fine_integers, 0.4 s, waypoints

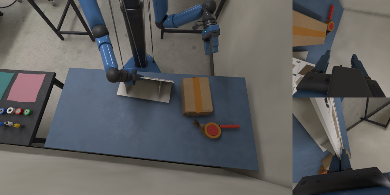R 500 138 261, -38 52 -77, -87 8 49, 7. L 393 528 405, 86 18 -47, 44 17 88, 65. Base. Camera 921 261 1067, -34 -9 -94, -9 99 -6
49954,13819,26110,-18259,22913,10680,720,39326,52827,40497,13391,17875,10029,6527,0,0,0

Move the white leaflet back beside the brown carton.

49908,13833,25212,-18382,22955,10749,1,39290,52807,40528,13391,17872,10030,6527,2,2,1
